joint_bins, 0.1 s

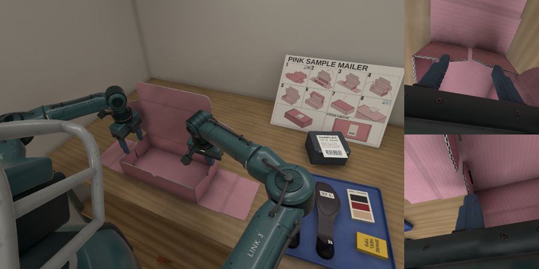R joints 105 16 -100 84 91 -81 69, 533 -26 86, 26 0 -97, 1 100 0, 0. L joints 108 52 -103 92 101 -89 -51, 497 283 88, 3 -1 -100, 100 -1 3, 70. Torso joints 299. Base. Camera 21 -297 695, 66 38 -64, 45 -89 -6

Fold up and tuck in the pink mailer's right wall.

128 128 128 128 128 128 128 0 128 128 128 128 128 128 128 167 128 128 128 128
